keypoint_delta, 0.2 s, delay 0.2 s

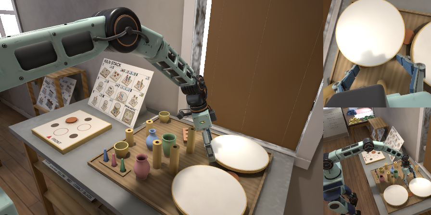R 207 501 661, 33 94 -6, -13 -2 -99, 125. Base. Camera 539, 1 44 90, 100 -2 0

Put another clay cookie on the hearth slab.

R526500506500499498503501507 B500500500
